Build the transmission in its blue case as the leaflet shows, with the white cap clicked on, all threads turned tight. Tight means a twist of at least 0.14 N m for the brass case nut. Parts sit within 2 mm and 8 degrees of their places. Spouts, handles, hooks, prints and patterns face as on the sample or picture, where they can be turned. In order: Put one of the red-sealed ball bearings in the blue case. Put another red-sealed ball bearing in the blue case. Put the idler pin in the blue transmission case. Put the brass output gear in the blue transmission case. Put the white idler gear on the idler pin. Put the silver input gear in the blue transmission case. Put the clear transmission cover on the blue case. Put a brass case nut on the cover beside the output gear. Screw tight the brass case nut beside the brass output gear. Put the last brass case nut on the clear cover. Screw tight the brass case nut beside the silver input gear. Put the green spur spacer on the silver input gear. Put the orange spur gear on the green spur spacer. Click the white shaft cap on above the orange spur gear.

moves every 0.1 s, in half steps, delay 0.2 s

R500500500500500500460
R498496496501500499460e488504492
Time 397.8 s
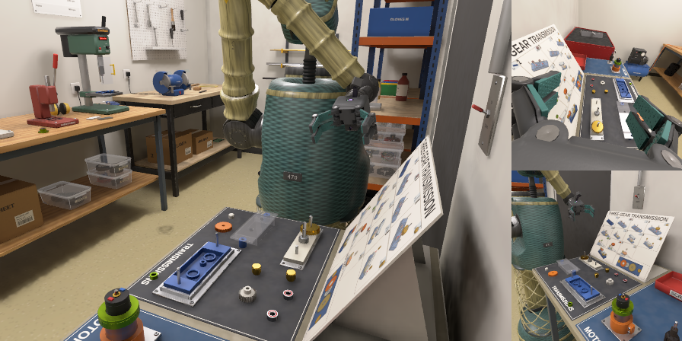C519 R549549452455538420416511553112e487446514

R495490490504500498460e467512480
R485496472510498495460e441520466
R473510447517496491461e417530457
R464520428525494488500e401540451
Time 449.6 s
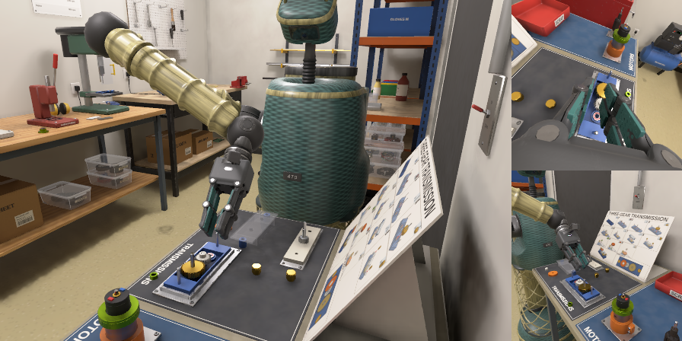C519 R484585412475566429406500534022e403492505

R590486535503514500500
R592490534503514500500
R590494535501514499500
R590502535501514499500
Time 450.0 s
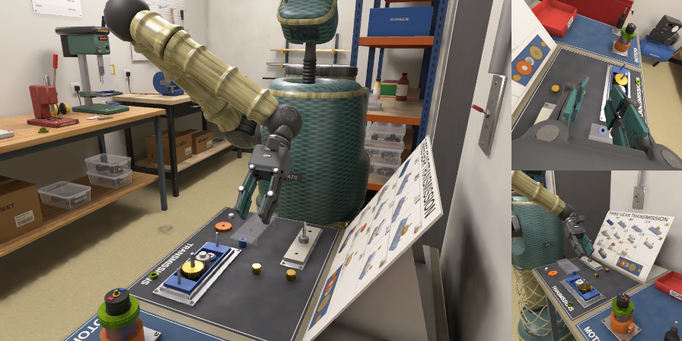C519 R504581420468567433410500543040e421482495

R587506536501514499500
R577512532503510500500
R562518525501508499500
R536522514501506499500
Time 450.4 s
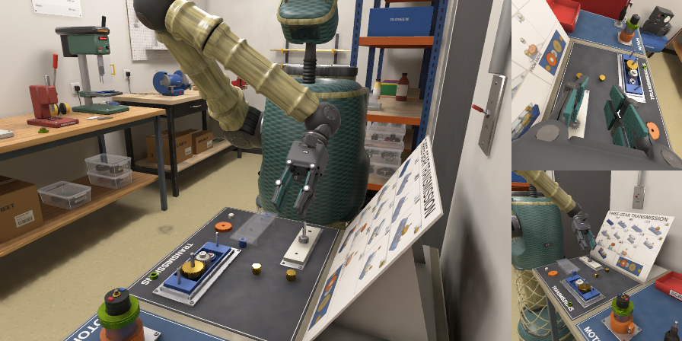C519 R523581428461567437415500552040e443476484

R516522507
R504514501500502500500
hold
hold
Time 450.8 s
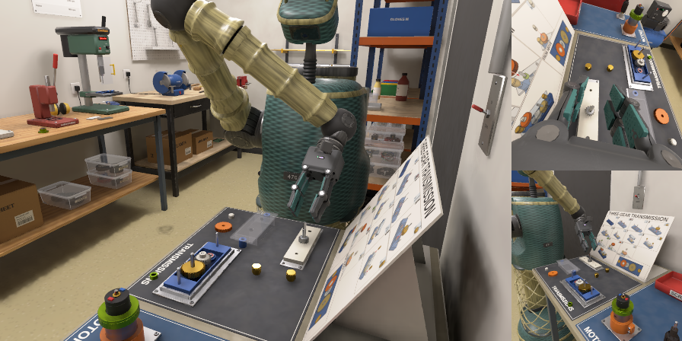C519 R530586431459568439417500556040e455476477

hold
hold
hold
hold
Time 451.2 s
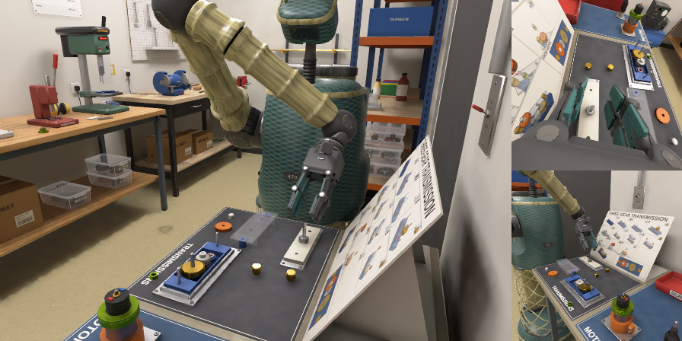C519 R530586431459568439417500556040e456477477

R499512501
R497524500500500500476
R497530500
R497530500
R500524500
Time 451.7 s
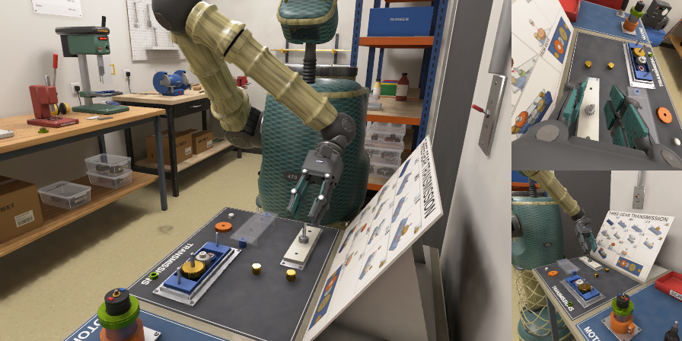C519 R529588431459568439417500556039e456478475

R500516500
R500508500
hold
hold
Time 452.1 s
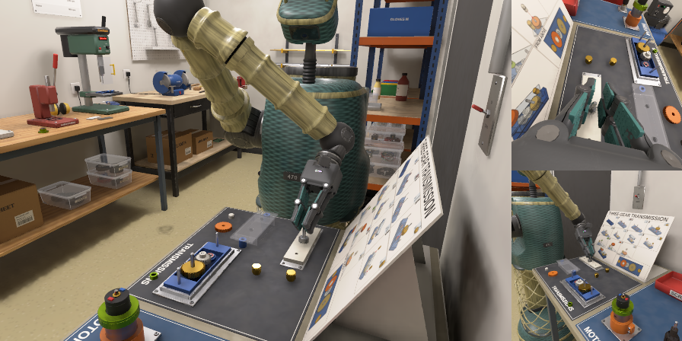C519 R529594431459568439417500556016e458480472

R500500500500500500484
hold
hold
hold
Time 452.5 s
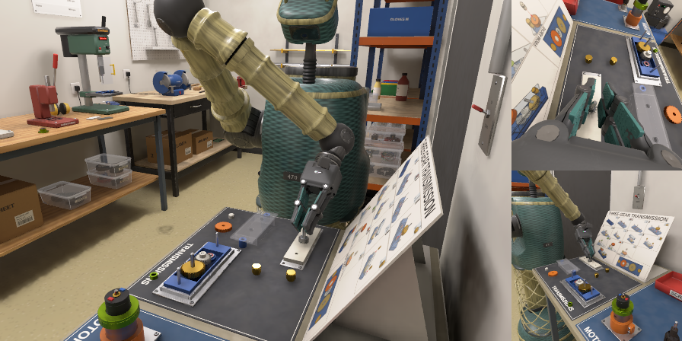C519 R529594431459568439417500556011e458480472

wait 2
R500480500
R491462497
R466454490
R434456479e419492548
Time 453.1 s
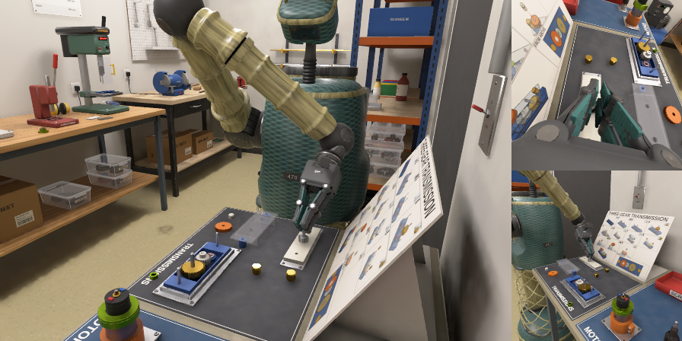C519 R529593431459568439417500556006e458479473

R411464472e404502552
R403476469500502500500e403508554
R400486469
R400492466
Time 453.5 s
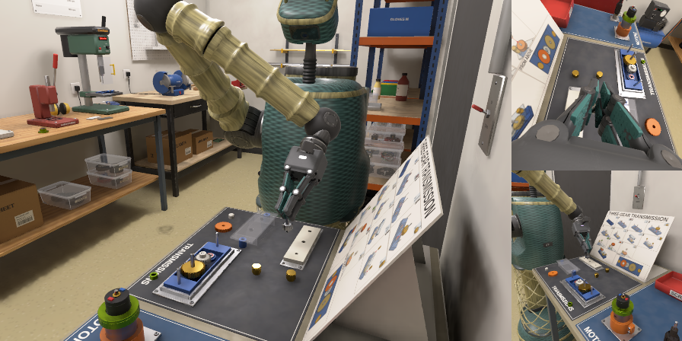C519 R516584427459568439417500556006e442478483

R399500468
R400506469499502501500
R411512472
R427518475
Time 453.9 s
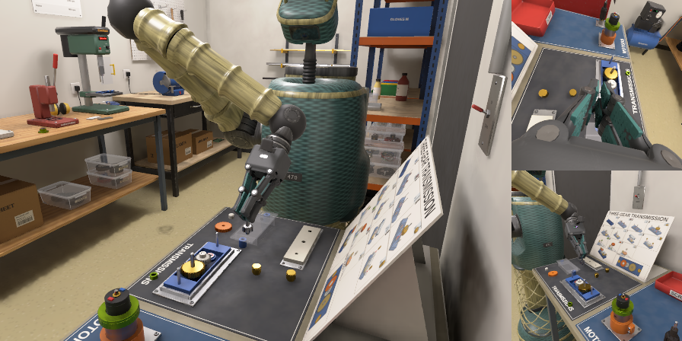C519 R494582420459568440417500556006e422482495

R454524484
R480522495
R496514499
hold
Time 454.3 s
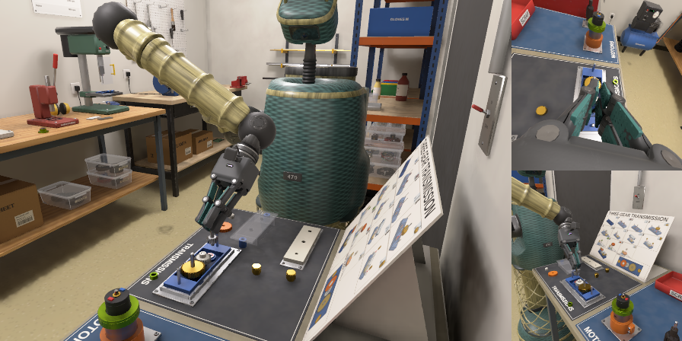C519 R478586414458568440418500557006e410488501

hold
hold
hold
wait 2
R500504500
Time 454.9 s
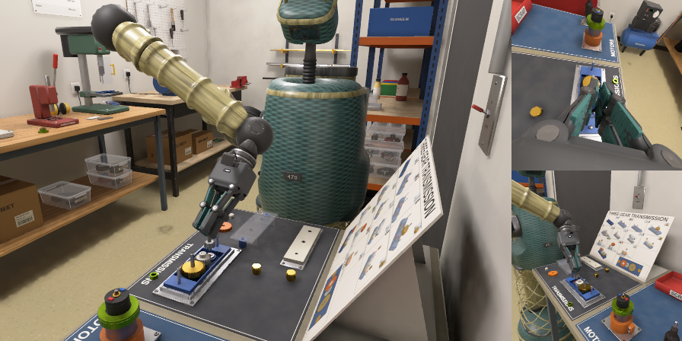C519 R477588414458568440418500557006e410488500

R500508500
R500512500
R500516500
R501516499
R501514499
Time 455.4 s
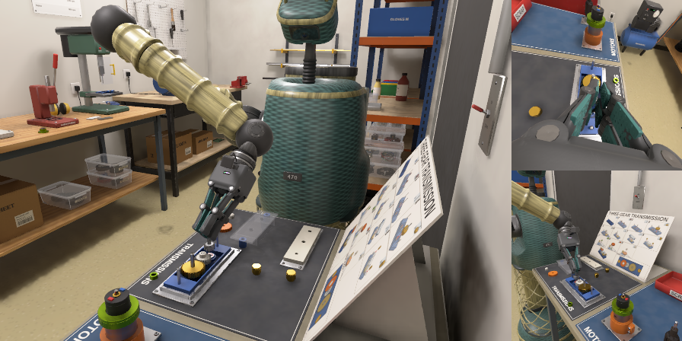C519 R477589414458568440418500557006e410489499

R501510501
R501508501
hold
hold
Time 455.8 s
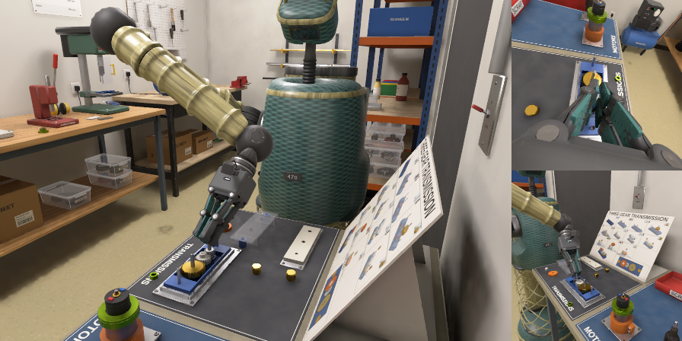C519 R477593414458568440418500557006e410491497

R500502500500500500510
R500502500500500500509
hold
hold
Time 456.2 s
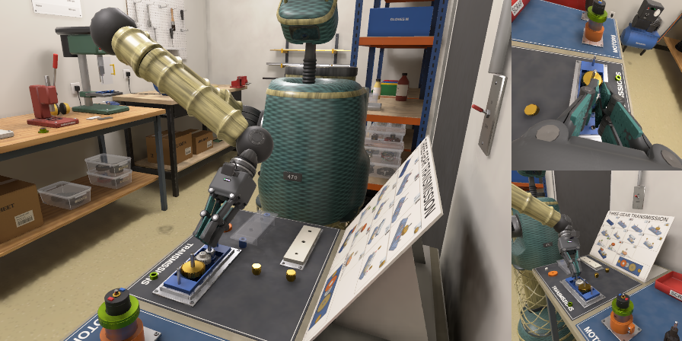C519 R477593414458567439418500557009e410491497

R503496500
R503482503503500497500
R507468510507498496500
R524462530513494493500
